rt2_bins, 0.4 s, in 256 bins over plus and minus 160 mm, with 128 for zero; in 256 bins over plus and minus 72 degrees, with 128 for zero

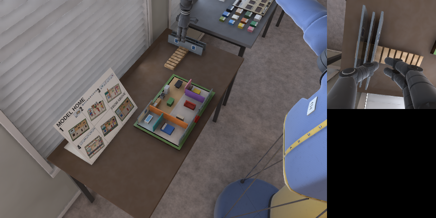R 753 -781 113, 0 8 -100, 10 99 8, 13, tips 0 -19 177, 15 17 178, -15 17 178. Base. Camera 526 592 1285, 14 -55 -82, -97 -26 1

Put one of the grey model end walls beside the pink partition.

0 143 71 123 127 128 113 233 128 128 128 128 128 128 128 128 128 128 128 128
